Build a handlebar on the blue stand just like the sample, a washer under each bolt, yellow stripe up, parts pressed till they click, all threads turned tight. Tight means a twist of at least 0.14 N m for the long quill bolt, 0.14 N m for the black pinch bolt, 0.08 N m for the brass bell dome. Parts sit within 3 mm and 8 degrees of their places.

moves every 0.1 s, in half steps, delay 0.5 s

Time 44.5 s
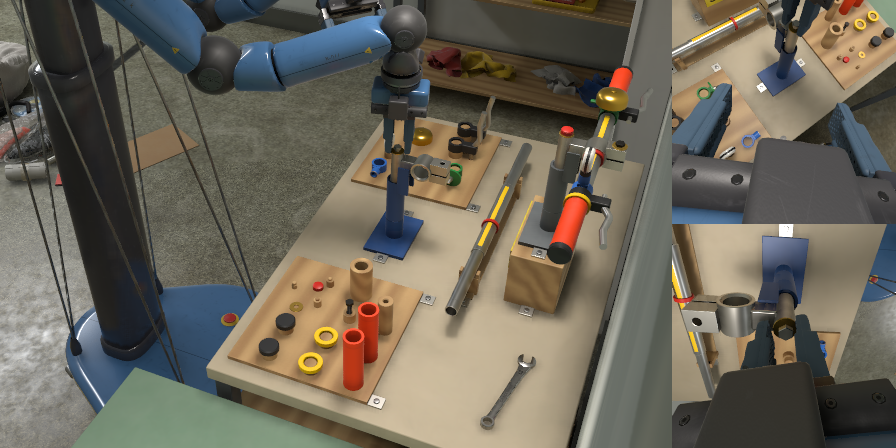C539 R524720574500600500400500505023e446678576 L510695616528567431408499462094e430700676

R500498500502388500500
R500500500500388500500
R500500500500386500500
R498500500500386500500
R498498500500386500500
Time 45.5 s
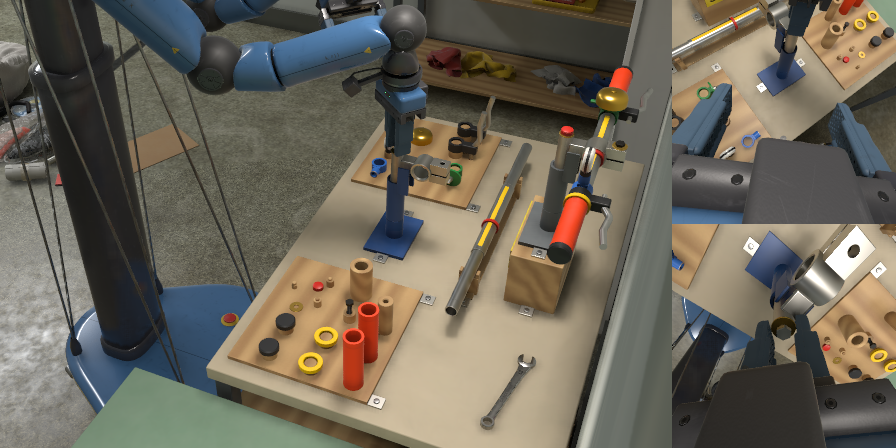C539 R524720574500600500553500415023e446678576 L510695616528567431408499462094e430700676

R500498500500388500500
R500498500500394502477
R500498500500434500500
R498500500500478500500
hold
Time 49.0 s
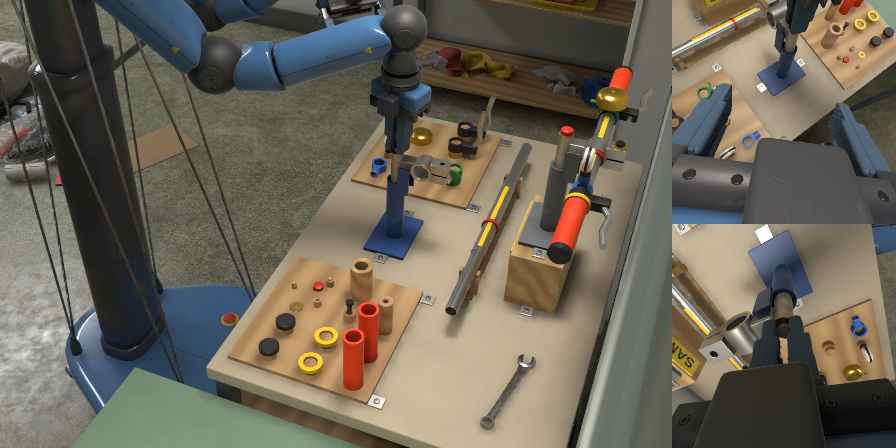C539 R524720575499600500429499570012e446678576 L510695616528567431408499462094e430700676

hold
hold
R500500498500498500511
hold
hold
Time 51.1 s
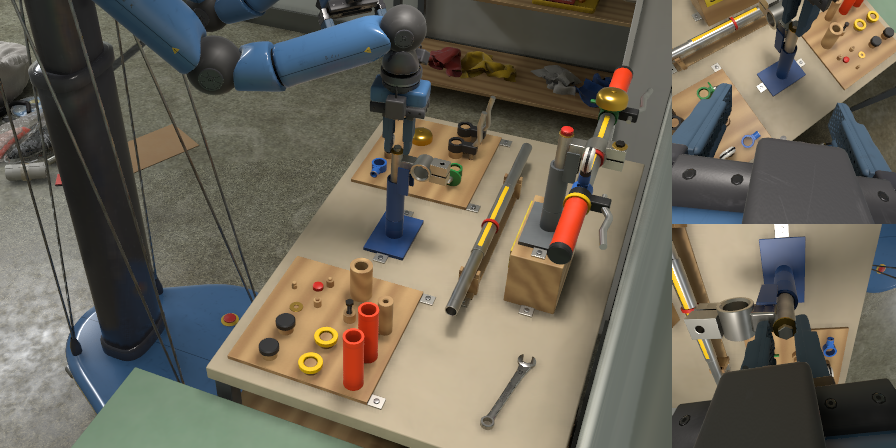C539 R524720574500600499401500516023e446678576 L510695616528567431408499462094e430700676

R498498500500388502500
R500498500500388502500
R500498500500386500500
R500500500500386500500
R500500500500386500500
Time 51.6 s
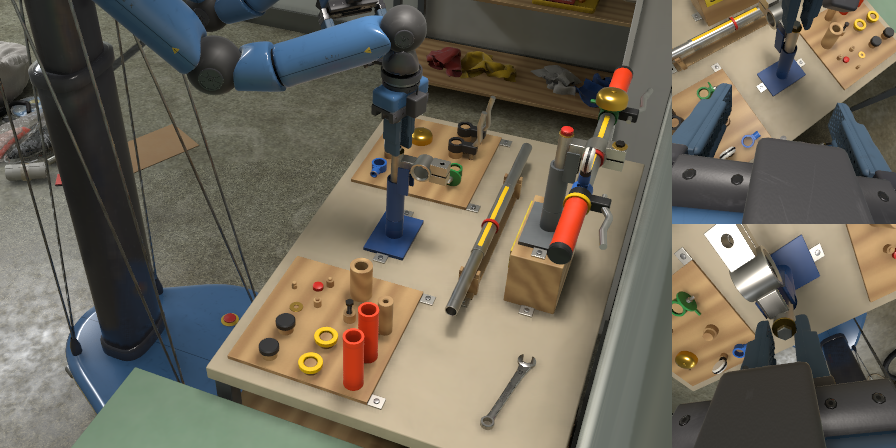C539 R524720574500600500432500427023e446678576 L510695616528567431408499462094e430700676

R500498500502386500500
R498500500500386500500
R500500500500386500500
R500500500500388502500
R500498500500388500500
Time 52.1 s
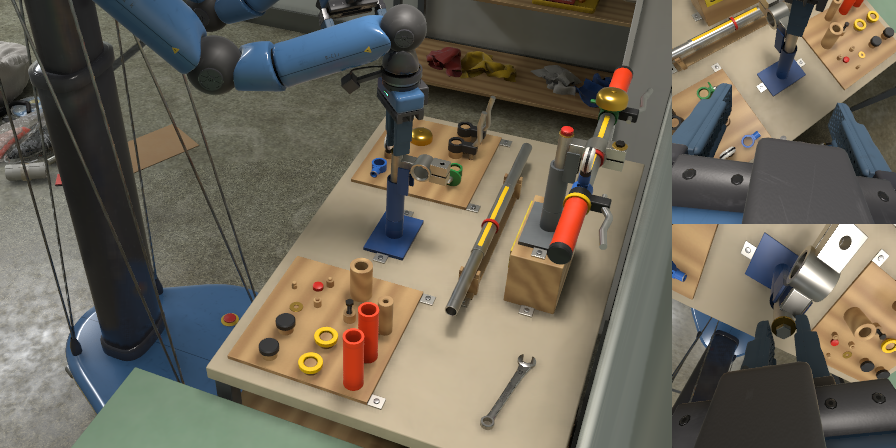C539 R524720574499600500543500410023e446678576 L510695616528567431408499462094e430700676

R500498500500386500500
R500500500500394500477
R500500500500434500500
R498500500
hold
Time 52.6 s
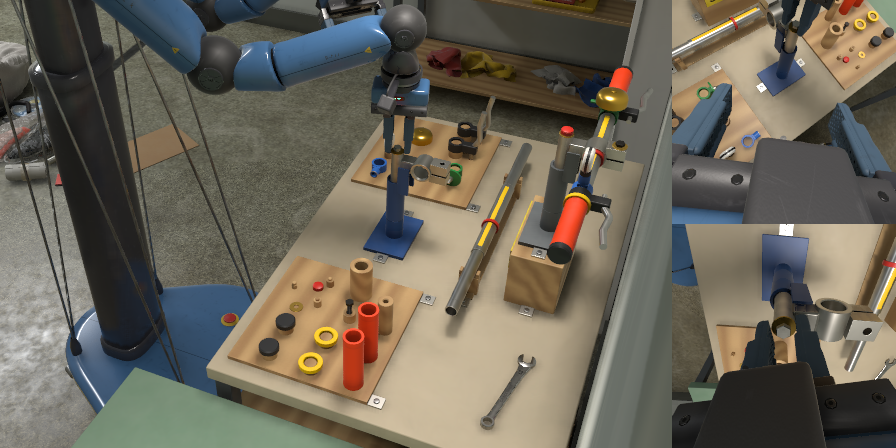C539 R524720574499600500600501497023e446678576 L510695616528567431408499462094e430700676

R500498500500500500500
hold
R500498500500508500500
R500498500500548500500
R500498500500592500500
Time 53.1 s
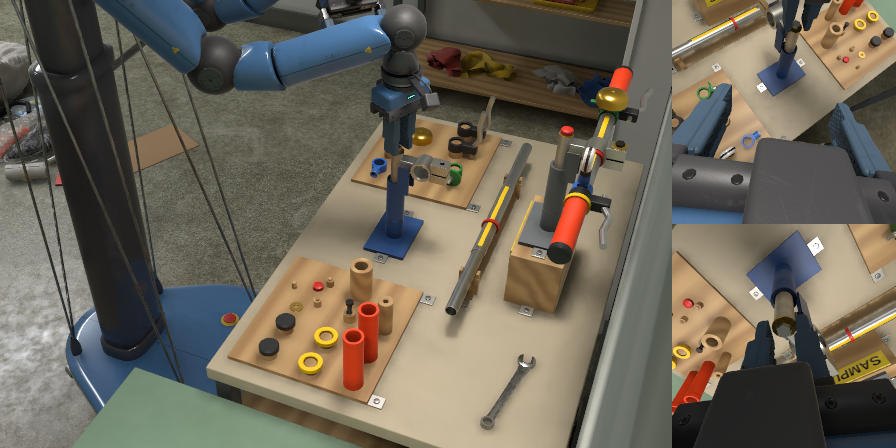C539 R524720574500600499577501564017e446678576 L510695616528567431408499462094e430700676

R500498500500610500500
R500498500500614500500
R500498500500614500500
R500498500500614500500
R502498500498612500500
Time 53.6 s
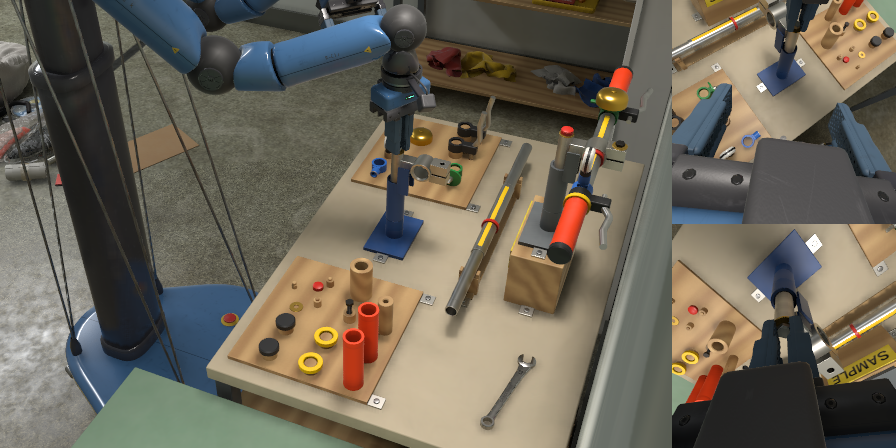C539 R524720574499600500586501551012e446678576 L510695616528567431408499462094e430700676

R502498500498612500500
R502498500498614498500
R502498500498614498500
R502498500500614498500
R502498500500614498500
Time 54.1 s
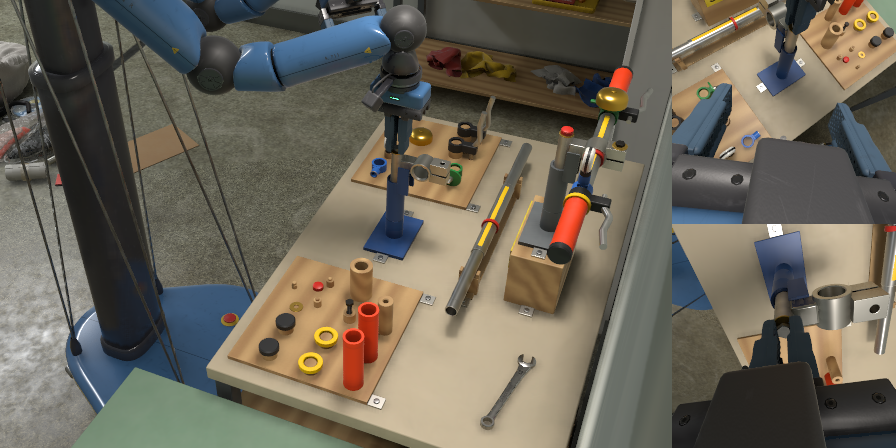C539 R524720574499600500586501449012e446678576 L510695616528567431408500462094e430700676

R502498500498614498500
R502500498498614498500
R502500498498614500500
R502500498498614500500
R502498498498614498500
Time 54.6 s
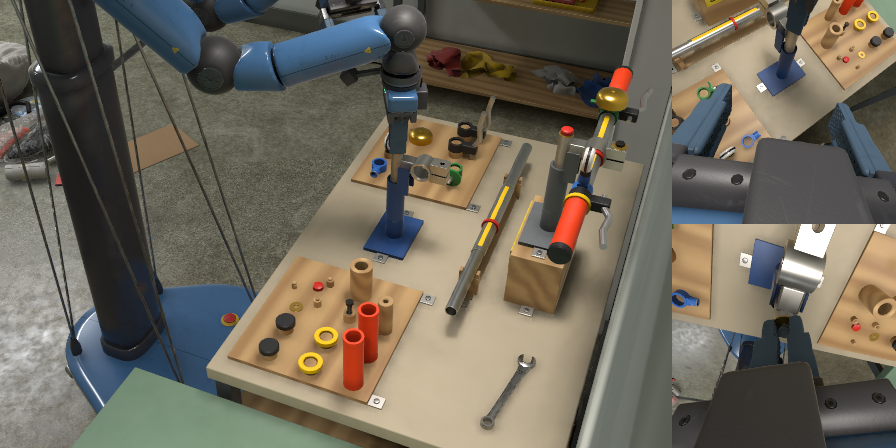C539 R524720575499600500506500400012e446678576 L510695616528567431408500462094e430700676

R502498498498614498500
R502498498498614500500
R502498498498614500500
R500498498498614498500
R500498498498612498500
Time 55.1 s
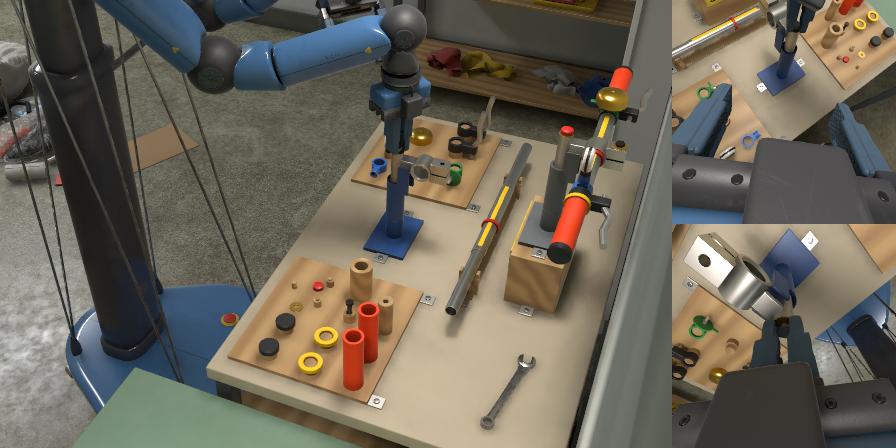C539 R524720575499600500409499459012e446678576 L510695616528567431408500462094e430700676

R500498498498614500500
R500498498498606500500
R500498498498564498500
R500498498500522498500
R500498498500504500500
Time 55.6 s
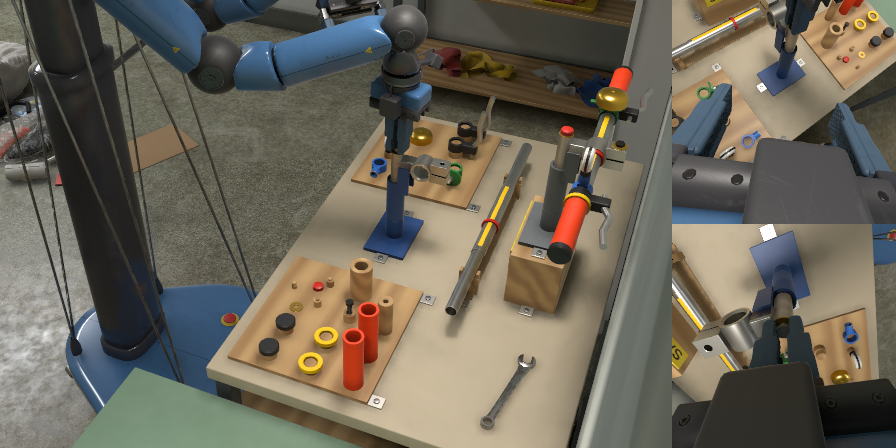C539 R524720575499600500422499562012e446678576 L510695616528567431408499462094e430700676

hold
hold
R500498498500500500511
hold
hold
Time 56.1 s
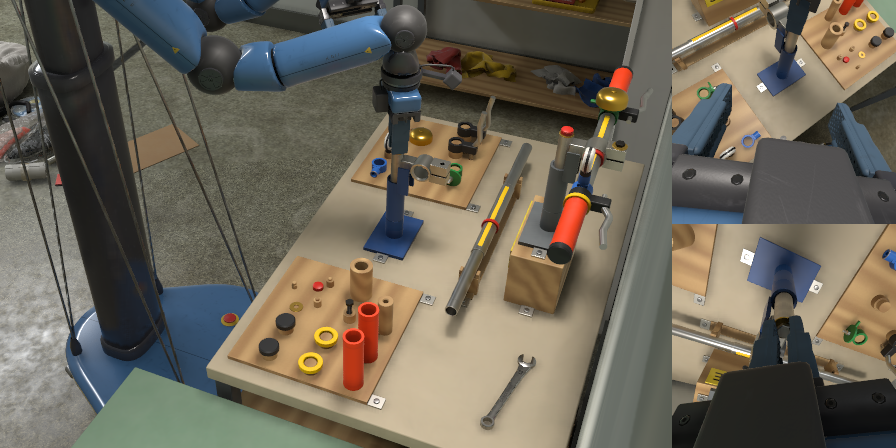C539 R524720575499600500483500598012e446678576 L510695616528567431408499462094e430700676

hold
R498500500
hold
R498500502500490500500
R500500500500450500500
R500500500500408500500
R500498500500390500500
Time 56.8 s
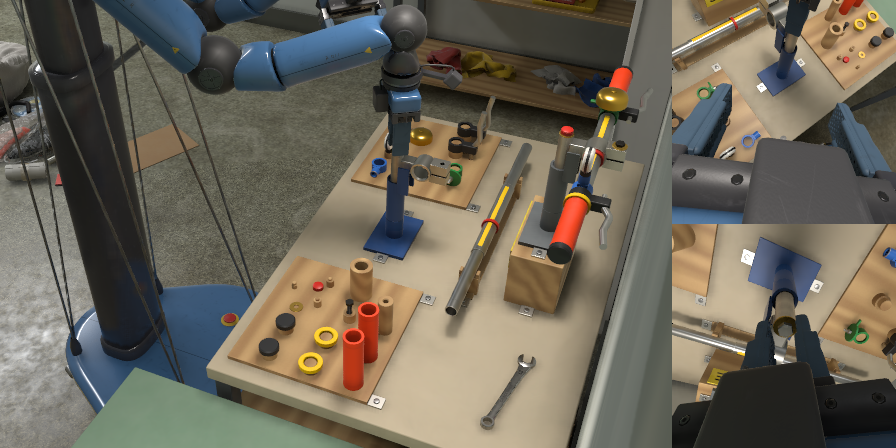C539 R524720574499600500483500599023e446678576 L510695616528567431408499462094e430700676

R500498500500388500500
R500500500500388500500
R498500500500386500500
R498500500500386502500
R500498500500386502500
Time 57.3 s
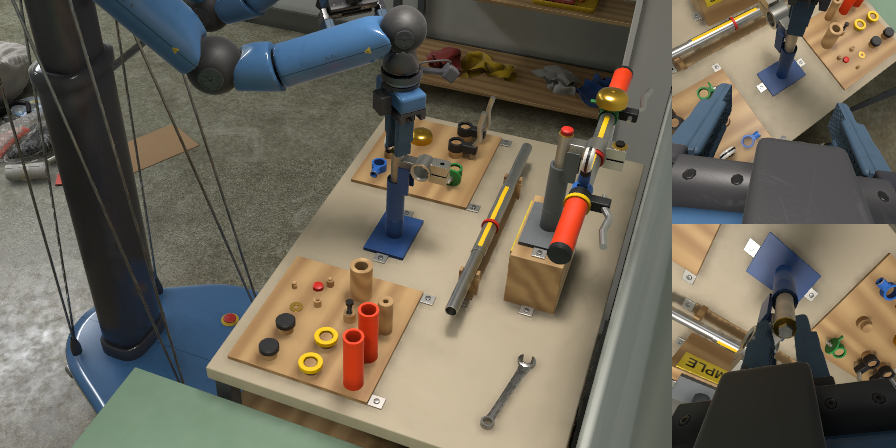C539 R524720574499600500448500586023e446678576 L510695616528567431408499462094e430700676

R500498500502386500500
R500500500502388500500
R500500500500386500500
R500498500500386500500
R500498500500386500500
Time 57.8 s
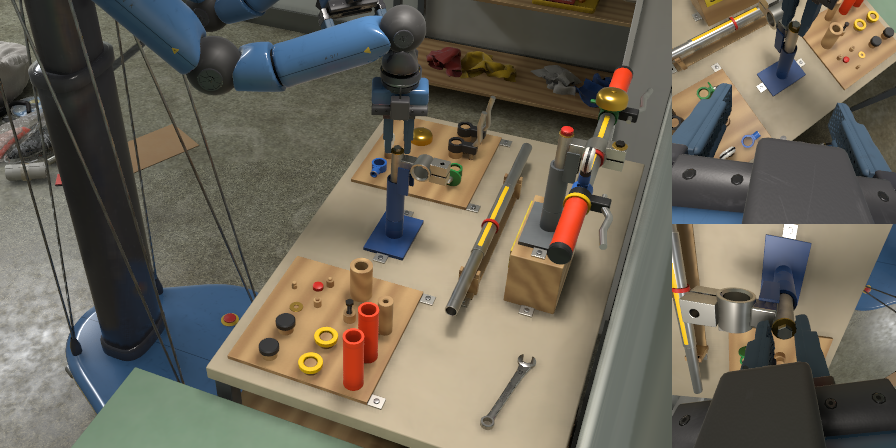C539 R524720574499600499400499494023e446678576 L510695616528567431408499462094e430700676

R500500500500386500500
R498500500500388502500
R498500500500386502500
R500498500500386500500
R500498500500386500500
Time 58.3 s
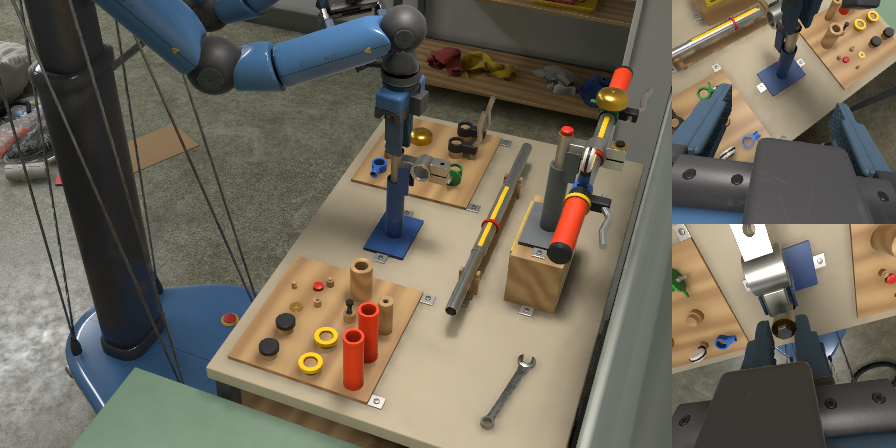C539 R524720574500600500449500414023e446678576 L510695616528567431408499462094e430700676

R500500500500386500500
R500500500500388500500
R498498500500388500500
R500498500502386500500
R500500500500386502500
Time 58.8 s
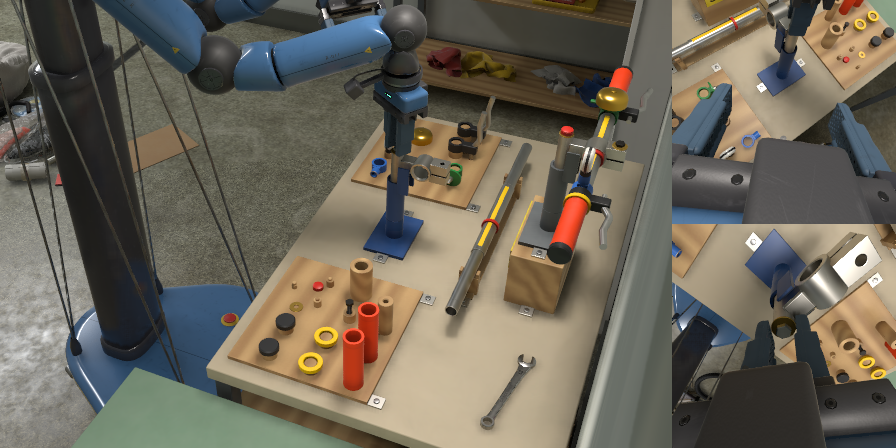C539 R524720574499600500562500422023e446678576 L510695616528567431408499462094e430700676

R500500500500394500477
R500500500500434500500
hold
hold
hold
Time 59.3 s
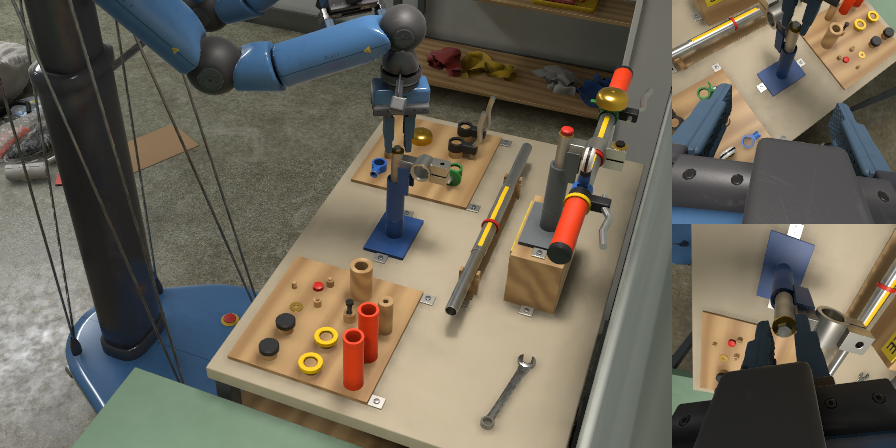C539 R524720574500600500598500519023e446678576 L510695616528567431408499462094e430700676

hold
R498498500500508500500
R498498500500548500500
R498498500500592500500
R500498502500610500500
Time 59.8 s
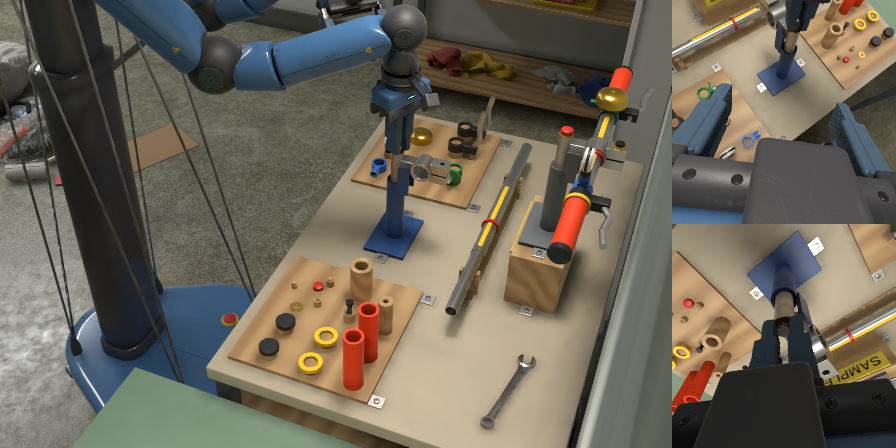C539 R524720574499600499577501564012e446678576 L510695616528567431408499462094e430700676

R500498502500612500500
R500498502500612498500
R500498502498614498500
R502498502498614500500
R502498502500614500500
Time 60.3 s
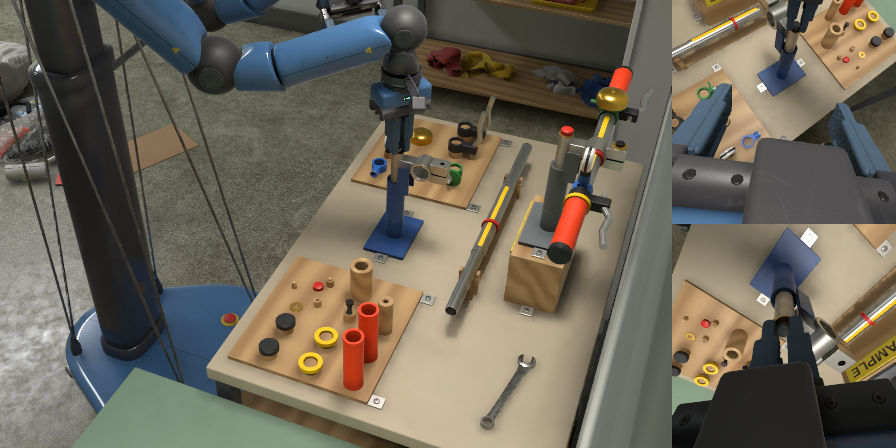C539 R524720574499600500595501533012e446678576 L510695616528567431408499462094e430700676

R502498500500614498500
R502498500500614498500
R504498499498614498500
R504498499498614498500
R504498499498614498500
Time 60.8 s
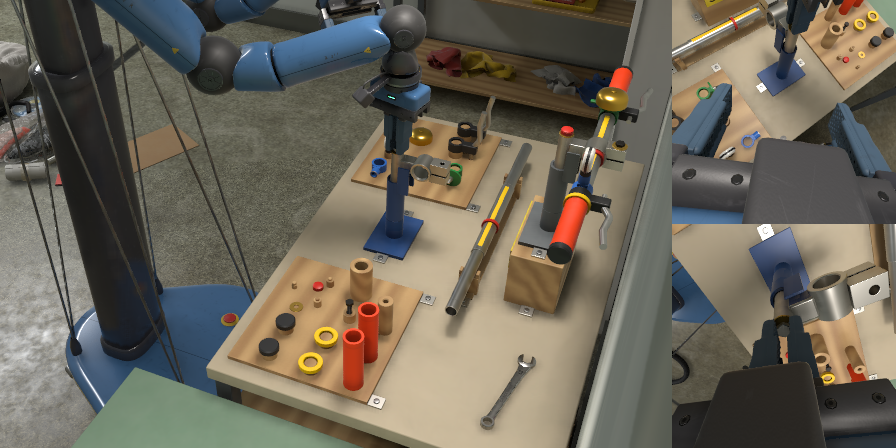C539 R524720574499600500573500431012e446678576 L510695616528567431408500462094e430700676

R504498497500614498500
R504498497498614498500
R504498497498614498500
R502498498498614498500
R501498496498614498500
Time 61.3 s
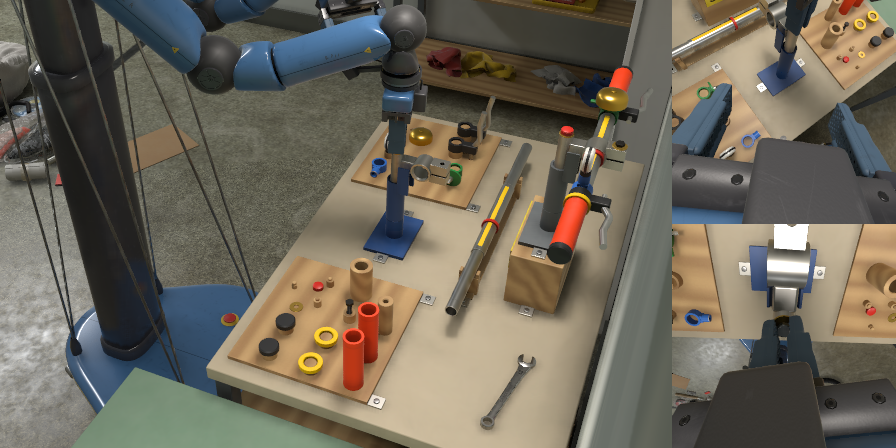C539 R524720575499600500484500401012e446678576 L510695616528567431408500462094e430700676

R501498496498612498500
R501498496498614498500
R499498496498614498500
R499498496498614500500
R499498496498614500500
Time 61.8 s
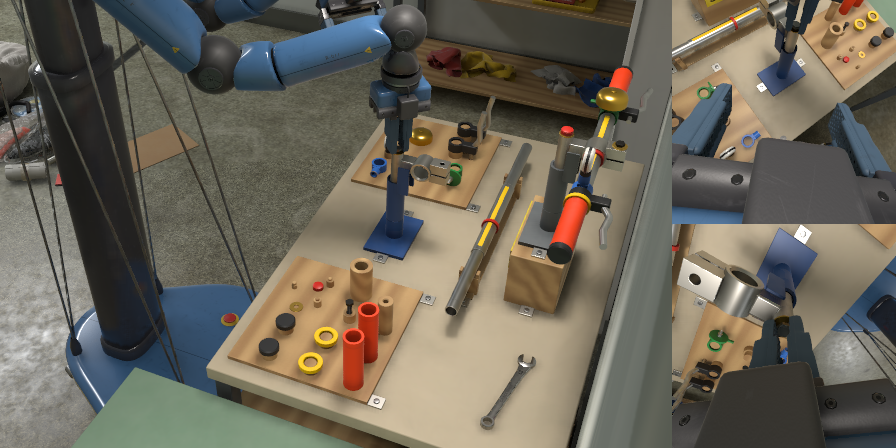C539 R524720575499600500402499480012e446678576 L510695616528567431408499461094e430700676

R499498496498606500500
R498498498498566500500
R498498498498522500500
hold
hold
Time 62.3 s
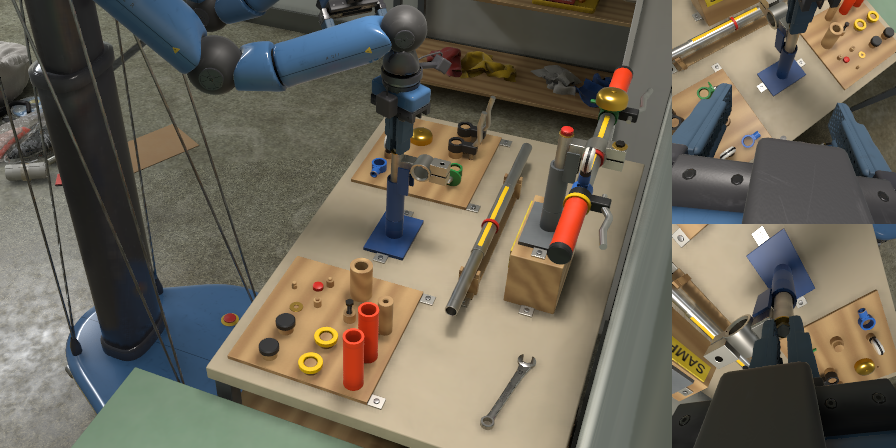C539 R524720575499600500429499570012e446678576 L510695616528567431408499462094e430700676

R498498498500500500511
hold
hold
hold
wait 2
R500500500500474500500
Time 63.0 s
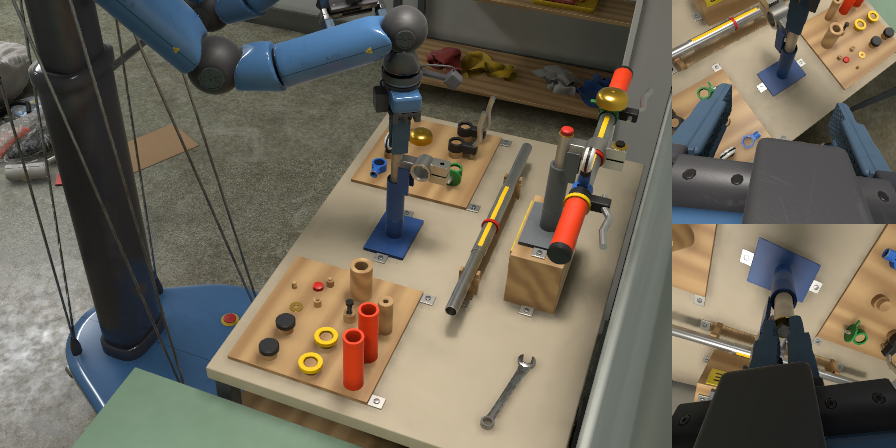C539 R524720575499600500483500598012e446678576 L510695616528567431408499462094e430700676

R500500500500428500500
R500500500500396500500
R500500500500386500500
R500498500500386500500
R498498500500388500500
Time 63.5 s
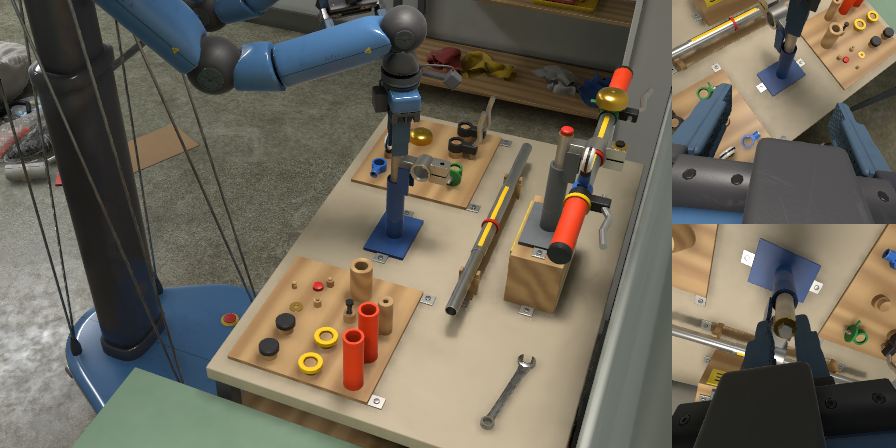C539 R524720574499600500483500599023e446678576 L510695616528567431408500462094e430700676

R498500500502386500500
R500500500502386502500
R500498500500386500500
R500498500500386500500
R500500500500388500500
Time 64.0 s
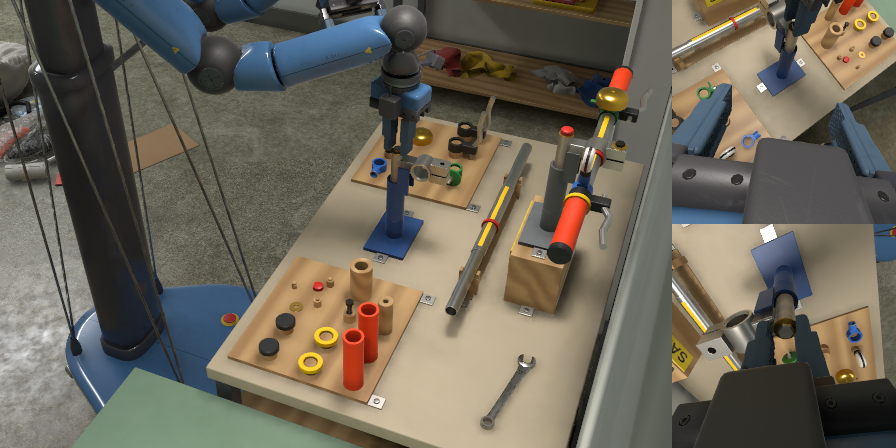C539 R524720574499600500417500556023e446678576 L510695616528567431408499462094e430700676

R500498500500388500500
R500500500500386500500
R500500500500386502500
R500500500500386502500
R500498500500386500500
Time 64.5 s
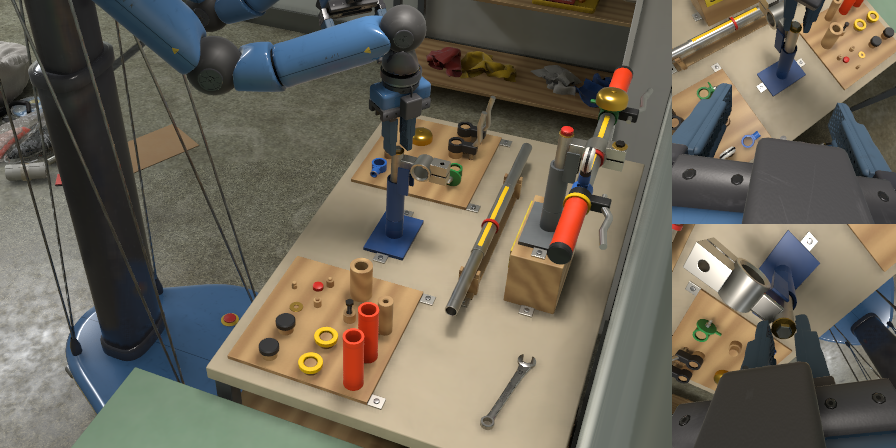C539 R524720574499600500418499443023e446678576 L510695616528567431408499462094e430700676

R498498500502386500500
R498500500500386500500
R500500500500386500500
R500498502500386502500
R500498500500386500500
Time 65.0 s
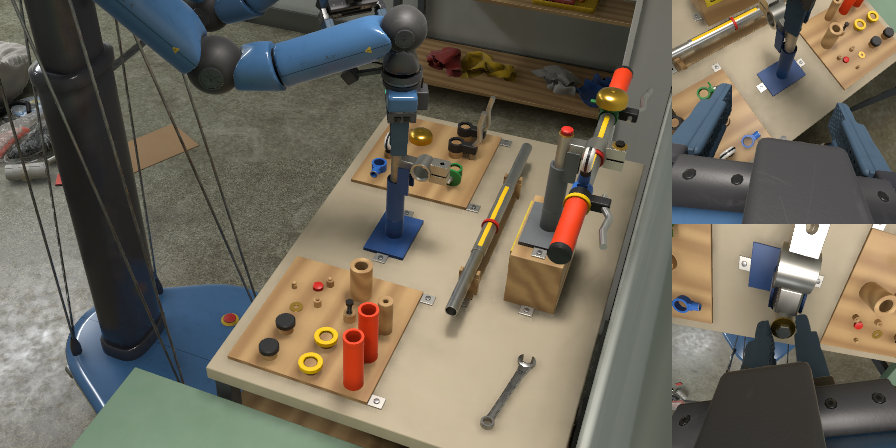C539 R524720574499600500512500401023e446678576 L510695616528567431408499462094e430700676

R500500500500388500500
R500500500500388500500
R500498500502386500500
R498500500500412500477
R498500500500460500500
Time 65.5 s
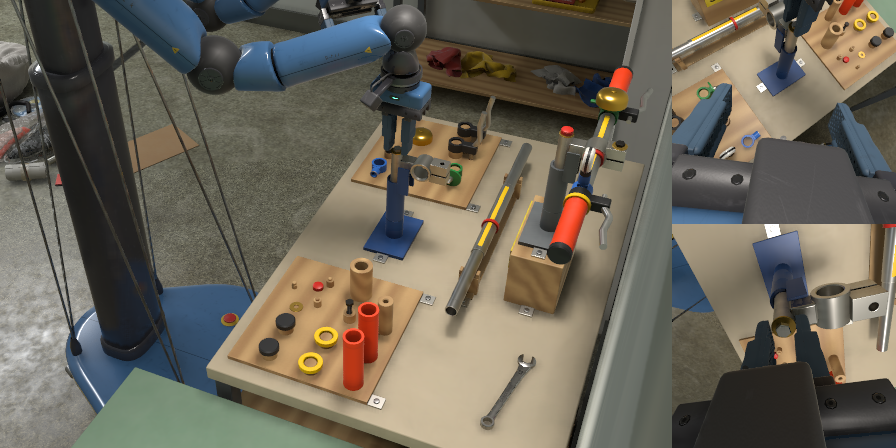C539 R524720574499600500594501465023e446678576 L510695616528567431408500462094e430700676

R500498500500490500500
hold
R500500500
hold
R500500500500526500500
